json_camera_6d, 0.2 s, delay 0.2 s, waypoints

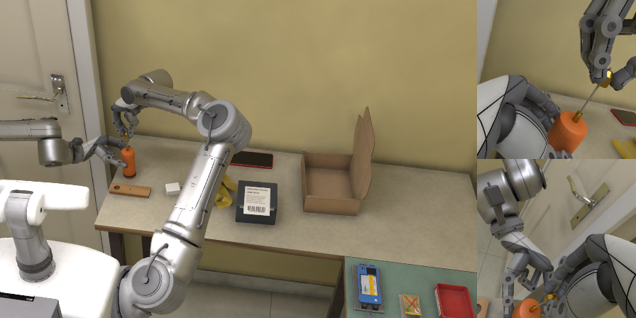R -339 -82 1698, -6 76 65, -85 -38 37, 6, tips 17 38 134, 26 61 136, 7 60 135, -11 46 61. L -355 -2 1767, 83 47 31, -9 65 -75, 34, tips 15 -26 134, 26 -76 135, 7 -75 135, -11 -47 60. Base. Camera 1241, 6 -76 -65
{"right": {"position": [-0.339, -0.082, 1.698], "rotation": [-0.526, 0.530, -0.665, -0.848, -0.382, 0.366], "gripper": 0.006, "thumb": [0.017, 0.038, 0.134], "index": [0.026, 0.061, 0.136], "middle": [0.007, 0.060, 0.135], "ring": [-0.011, 0.046, 0.061]}, "left": {"position": [-0.355, -0.002, 1.767], "rotation": [0.551, -0.597, -0.583, -0.089, 0.653, -0.752], "gripper": 0.034, "thumb": [0.015, -0.026, 0.134], "index": [0.026, -0.076, 0.135], "middle": [0.007, -0.075, 0.135], "ring": [-0.011, -0.047, 0.060]}, "base": [0.000, 0.000, 0.000]}

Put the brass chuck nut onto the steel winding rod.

{"right": {"position": [-0.342, -0.075, 1.705], "rotation": [-0.262, 0.614, -0.744, -0.963, -0.217, 0.159], "gripper": 0.000, "thumb": [0.016, 0.047, 0.131], "index": [0.025, 0.056, 0.134], "middle": [0.007, 0.058, 0.133], "ring": [-0.011, 0.045, 0.061]}, "left": {"position": [-0.356, 0.005, 1.773], "rotation": [0.552, -0.603, -0.576, -0.085, 0.646, -0.758], "gripper": 0.019, "thumb": [0.020, -0.068, 0.116], "index": [0.023, -0.053, 0.128], "middle": [0.006, -0.055, 0.127], "ring": [-0.011, -0.047, 0.060]}, "base": [0.000, 0.000, 0.000]}
